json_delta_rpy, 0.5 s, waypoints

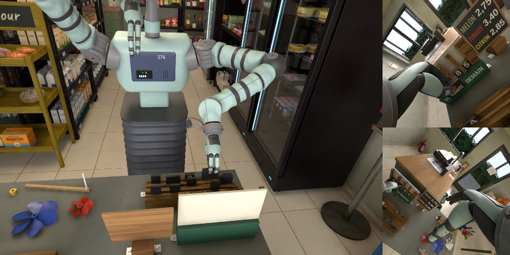R 403 -40 540, 0 0 -100, 100 0 0, 81, tips 13 -10 103, 18 89 104, 3 90 105. L 518 179 184, 18 0 -98, -98 -1 -18, 5, tips 13 -31 104, 18 -49 105, 3 -49 105. Base. Camera 1074 9 701, -83 14 -53, 14 99 5

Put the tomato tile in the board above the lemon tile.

{"right": {"position": {"x": 0.0, "y": 0.8, "z": 0.1}, "rotation": {"roll": -0.1, "pitch": 0.0, "yaw": 0.0}}, "left": {"position": {"x": 87.6, "y": 97.0, "z": 68.5}, "rotation": {"roll": 0.0, "pitch": 2.8, "yaw": -0.1}, "grip": 0.00, "thumb": {"thumb_x": 1.0, "thumb_y": -10.3, "thumb_z": -3.3}, "index": {"index_x": -0.7, "index_y": 6.5, "index_z": -2.5}, "middle": {"middle_x": 0.2, "middle_y": 3.2, "middle_z": -1.3}}, "base": {"forward": 0.2, "left": 0.0, "turn_left": 0.0}}
